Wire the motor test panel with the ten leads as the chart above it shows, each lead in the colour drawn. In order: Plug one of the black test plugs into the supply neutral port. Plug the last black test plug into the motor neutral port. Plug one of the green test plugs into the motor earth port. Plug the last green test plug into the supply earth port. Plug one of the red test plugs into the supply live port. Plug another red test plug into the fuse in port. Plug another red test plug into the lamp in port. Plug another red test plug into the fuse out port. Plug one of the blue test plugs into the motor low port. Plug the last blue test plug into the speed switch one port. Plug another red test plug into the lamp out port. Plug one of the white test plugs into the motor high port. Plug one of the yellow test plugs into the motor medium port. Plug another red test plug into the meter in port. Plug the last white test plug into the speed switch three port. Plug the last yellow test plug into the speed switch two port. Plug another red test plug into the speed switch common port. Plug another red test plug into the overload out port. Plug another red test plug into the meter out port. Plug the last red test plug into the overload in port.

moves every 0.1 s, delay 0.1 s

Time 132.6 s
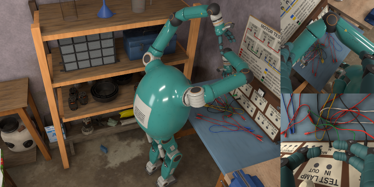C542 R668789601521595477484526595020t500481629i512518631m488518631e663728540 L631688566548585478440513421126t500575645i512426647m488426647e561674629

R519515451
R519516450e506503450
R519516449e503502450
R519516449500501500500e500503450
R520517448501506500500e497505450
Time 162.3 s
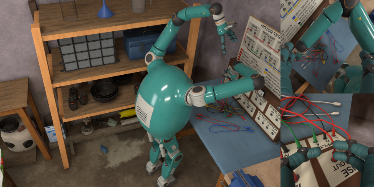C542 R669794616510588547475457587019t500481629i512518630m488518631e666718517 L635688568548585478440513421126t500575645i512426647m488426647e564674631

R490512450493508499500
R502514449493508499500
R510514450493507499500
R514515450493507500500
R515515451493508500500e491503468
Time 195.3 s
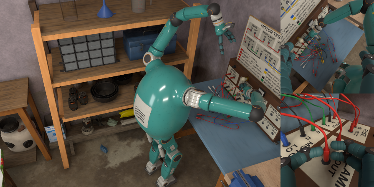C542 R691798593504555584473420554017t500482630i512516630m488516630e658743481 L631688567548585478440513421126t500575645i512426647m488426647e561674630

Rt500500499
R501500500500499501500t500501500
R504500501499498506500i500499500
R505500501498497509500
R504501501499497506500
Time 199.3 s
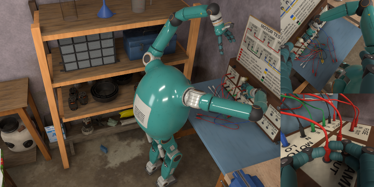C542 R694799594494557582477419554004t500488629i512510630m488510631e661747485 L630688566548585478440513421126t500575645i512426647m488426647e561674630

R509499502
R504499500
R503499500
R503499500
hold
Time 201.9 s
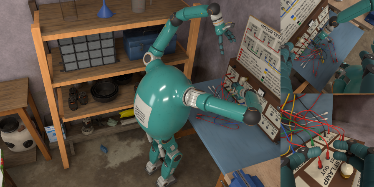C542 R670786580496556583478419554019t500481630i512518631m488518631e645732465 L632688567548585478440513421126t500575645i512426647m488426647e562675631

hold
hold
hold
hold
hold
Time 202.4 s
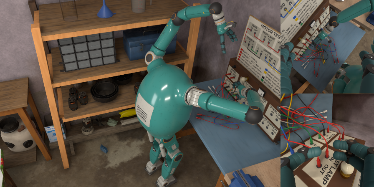C542 R672786581496556583477419554019t500481630i512518631m488518631e648732467 L634688568548585478440513421126t500575645i512426647m488426647e564674632

hold
hold
hold
hold
hold
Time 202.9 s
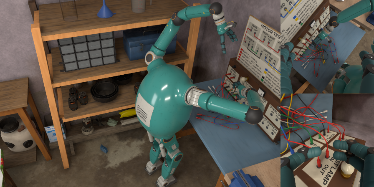C542 R672786582496556583478419554019t500481630i512518631m488518631e648732467 L635688569548585478440513421126t500575645i512426647m488426647e565675632

R496503510
R490506521499499500500
R485508533495491498500
R483510541490483496500
R483511548488479494500e537509557
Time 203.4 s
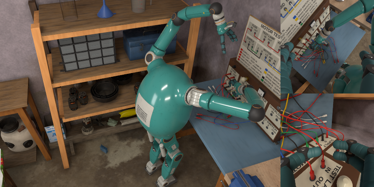C542 R668789592489560579471422555019t500481630i512518631m488518631e654735473 L635688569548585478440513421126t500575645i512426647m488426647e565675632

R484512552487478492500
R483512554487476490500
R483513553488476490500
R483511554490477489500e512502579
R483512554491477488500e503499581
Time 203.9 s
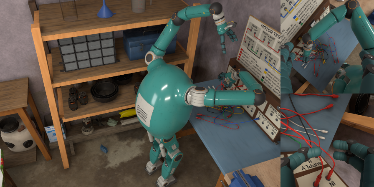C542 R658797622471580552433444549019t500481630i512518631m488518631e671740518 L635688569548585478440513421126t500575645i512426647m488426647e565674632

R483513553492476487500e495500580
R483514552493476486500
R485524545494477485500
R489534536495477485500
R494545521496477485500
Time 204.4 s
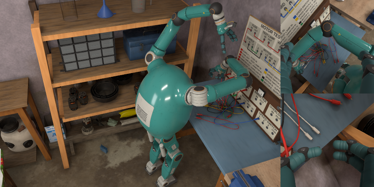C542 R650809647476593527406470519019t500481630i512518631m488518631e664744557 L635688569548585478440513421126t500575645i512426647m488426647e565675632

R499551510498477485500e486519528
R510549506500478485500e488519520
R519541507501480486500e489519516
R523526507501488491500e491516512
R522513506e494511509
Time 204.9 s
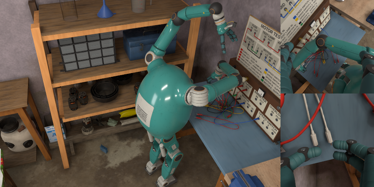C542 R656831651490598519402493484019t500481630i512518631m488518631e658754568 L635688569548585478440513421126t500575645i512426647m488426647e565674632

R514503504
R504501502500500500500
hold
hold
R492497497
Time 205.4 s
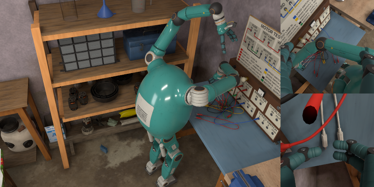C542 R660832652490598519402494483019t500481630i512518631m488518631e657755570 L635688569548585478440513421126t500575645i512426647m488426647e565674632

R483493494500499500500
R480489492500493500500
R483489493500487500500
R490501496500488500500
R498513499500493500500
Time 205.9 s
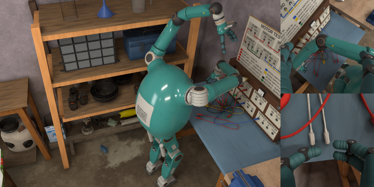C542 R652829649488598518405494470019t500481630i512518631m488518631e659753567 L635688569548585478440513421126t500575645i512426647m488426647e565674632

R501513500
R501505500500499500500
hold
hold
R498510500
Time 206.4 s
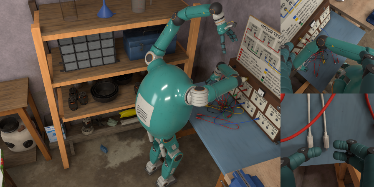C542 R652832649488598518406494467019t500481630i512518631m488518631e659755567 L635688569548585478440513421126t500575645i512426647m488426647e565674632

R497519500500500501500
R497521500e497510503
R500515500
R497509499500498500500
R494505497500495500500
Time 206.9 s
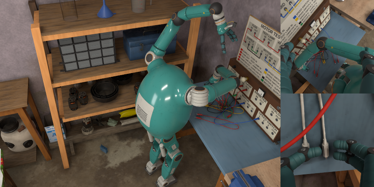C542 R651839649487598518406494466019t500481629i512518631m488518631e657759568 L635688569548585478440513421126t500575645i512426647m488426647e565674632

R491506497500492500500
R491507497500489501500
R492506497499488501500
R494503497499490501500
R496502499500494500500
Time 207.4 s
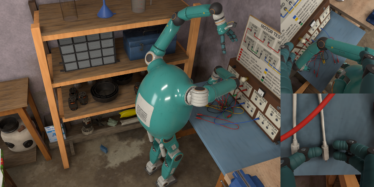C542 R647841648484598515413494451019t500481630i512517630m488518631e657761568 L635688569548585478440513421126t500575645i512426647m488426647e565675632

R498503499
hold
hold
R500503498
R501503497
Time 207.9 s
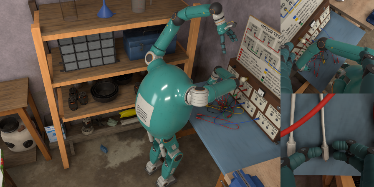C542 R646841648484598515414494449019t500481629i512517630m488518631e657761568 L635688569548585478440513421126t500575645i512426647m488426647e565675632

Ri500502501
Ri500502502
hold
Ri500503502
Rt500504501i500498502m500495500
Rt500505500i500496501
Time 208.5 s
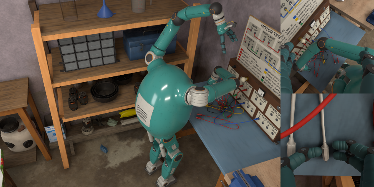C542 R647841647484598515414494449017t500482629i512517630m488517631e657761568 L635688569548585478440513421126t500575645i512426647m488426647e565675632

Rm500495500
Rt500504500i500496501m500494500
Ri500496501m500495500
Rt500498500i500496501m500500499
Rt500501499i500499500m500497498
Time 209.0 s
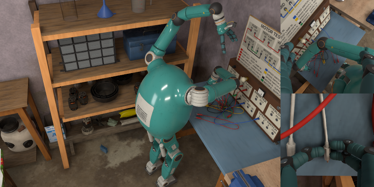C542 R646841647484598515414494449008t500486630i512512630m488511631e657761567 L635688569548585478440513421126t500575645i512426647m488426647e565675632

Rt500508495i500495498m500492496
Rt500514491i500491495m500488493
Rt500515491i500490495m500487493
R501500500t500515491i500489495m500487493
R501491500
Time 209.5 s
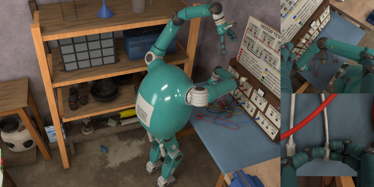C542 R647842647484598515414494449005t500488629i512510629m488510630e657761567 L635688569548585478440513421126t500575645i512426647m488426647e565675632

R501478500m500486493
R500462500t500511492i500492495m500489494e505475496
R500452499500502501500t500511493i500492496e505469495
R500446499500509500500e506465493
R500446497500517500500e506463489
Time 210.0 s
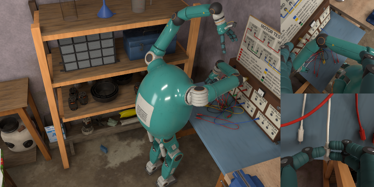C542 R647824647485598516413494451005t500488629i512510630m488510631e660752566 L635688569548585478440513421126t500575645i512426647m488426647e564674632

R504450488500522500500
R510456477500523499500t500512492i500491495m500488494
R515475462499523499500t500513491i500490494m500487493
R519492451499523500500t500515490i500488494m500486492
R520500446500523500500t500516489i500488493m500485491e513486447
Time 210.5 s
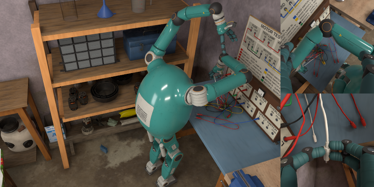C542 R653804632495598521400496494005t500488629i512510630m488510631e667733547 L635688569548585478440513421126t500575645i512426647m488426647e565674632

R519501445500523499500e509485447
R518500445499523499500i500488493e505487449
R517502445499523500500e502491450
R518499446499523499500
R519500446499523499500
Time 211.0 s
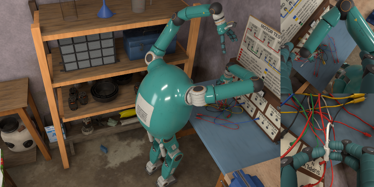C542 R662804605504597522405497532004t500488629i512510630m488510631e669727524 L635688569548585478440513421126t500575645i512426647m488426647e565675632

R519500446499523499500
R518501445499523500500
R519501447499523500500e486496455
R523501449498523499500
R529502453498523499500
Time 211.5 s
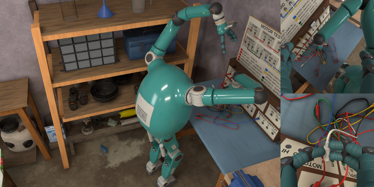C542 R674804574515597516430499572004t500488629i512510630m488510631e663725493 L635688569548585478440513421126t500575645i512426647m488426647e565675632

R534507459498523500500
R536522475499523500500
R534537490499522499500
R528544500498515499500e514516521
R521542504499508499500e513516521
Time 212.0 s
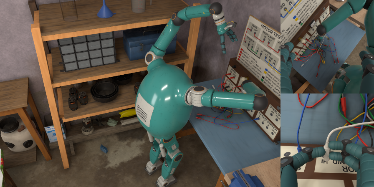C542 R691818562520598507462501593004t500488629i512510630m488510631e663731491 L635688569548585478440513421126t500575645i512426647m488426647e565675632

R515533505500503499500e509512515
R509524503
R506511503
Rt500513492i500490495m500487494
Rt500511493i500491495m500488494
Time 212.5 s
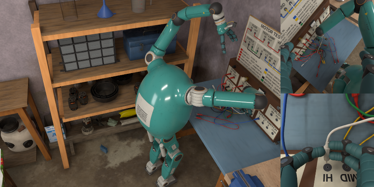C542 R696828563521598506465501594004t500488629i512510630m488510631e667735496 L635688569548585478440513421126t500575645i512426647m488426647e565674632

hold
Rt500512492
R505499502500498500500
R509498504500496499500
R509499504
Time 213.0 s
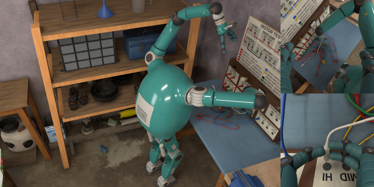C542 R698828564521597507462502593005t500488630i512510630m488510631e667736497 L635688569548585478440513421126t500575645i512426647m488426647e565674632

R507500502
R505500501
R504500501
R505500501
R506500502
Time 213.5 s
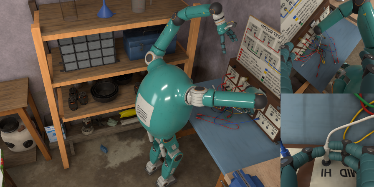C542 R700828565521597507462502592005t500488630i512510630m488510631e667736498 L635688569548585478440513421126t500575645i512426647m488426647e565674632

R508499503t500513492m500488493
R511499503t500514490i500489494m500486492
R513499504t500516489i500488493m500485491
R513499504i500487493
R515498504
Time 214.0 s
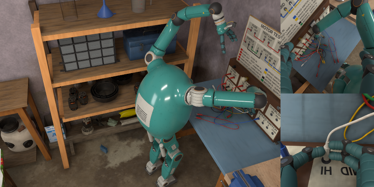C542 R703828566521598507462502592004t500488630i512510630m488510631e668737500 L634688569548585478440513421126t500575645i512426647m488426647e565674632

R513499504501500500500
hold
hold
R508499502
R504499501
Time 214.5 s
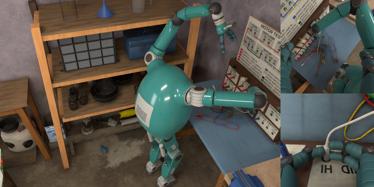C542 R704828566520598507462501592004t500488630i512510630m488510631e668737500 L634688569548585478440513421126t500575645i512426647m488426647e565674632

R503499501
hold
hold
R502499501t500513492i500490495m500488494
R500499500t500504497i500496498m500496498
Rt500499500i500501500m500501500
